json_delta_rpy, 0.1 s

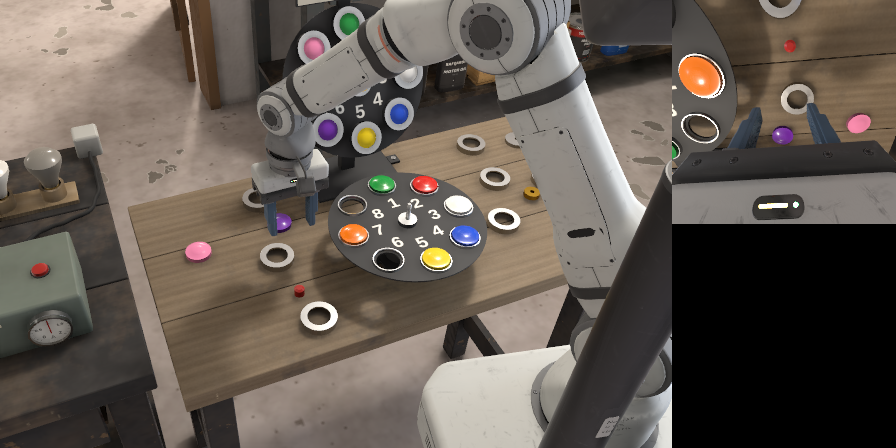R 449 356 96, 0 0 -100, -23 97 0, 55. Camera -356 446 847, 72 -15 -68, -18 -98 2

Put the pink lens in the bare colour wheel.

{"arm": {"position": {"x": 5.9, "y": 21.2, "z": -6.4}, "grip": 0.53}}
